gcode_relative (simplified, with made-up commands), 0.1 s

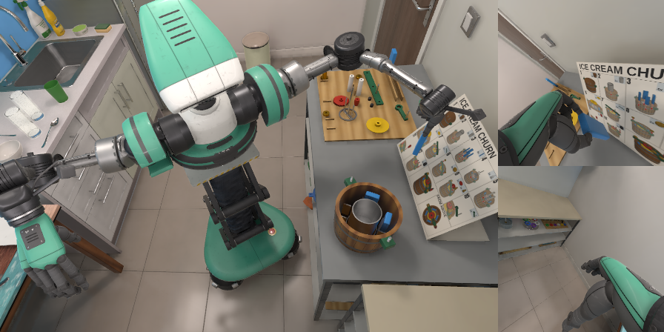R 348 -413 431, 0 0 -100, 100 -1 0, 96, tips 15 -12 123, 21 106 124, 4 106 125, -13 107 122, -28 104 102. L 348 630 247, 0 1 -100, 50 -87 -1, 23, tips 15 -21 124, 15 -74 125, 7 -45 63, -10 -43 56, -22 -42 51. Base. Camera 730 -110 1004, -58 17 -80, 44 89 -13

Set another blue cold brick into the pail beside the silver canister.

T2 G91 G1 X5.8 Y-13.1 Z5.8 A-0.4 B-0.2 C-3.2 S8.5
T2 M100 (thumb) -0.9 -0.1 -0.1
